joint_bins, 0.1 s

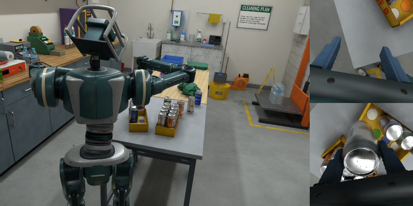R joints 102 66 -93 119 -82 95 -75, 386 -277 1108, 0 0 -100, 79 62 -1, 57. L joints 89 21 -95 110 -109 65 42, 425 -50 1043, 26 -35 -90, -79 -62 1, 68. Torso joints 486. Base. Camera -1071 -16 1659, 90 -22 -39, -21 -98 7

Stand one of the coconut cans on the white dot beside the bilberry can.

127 120 128 123 127 127 131 111 128 128 128 128 128 128 128 159 128 128 128 128
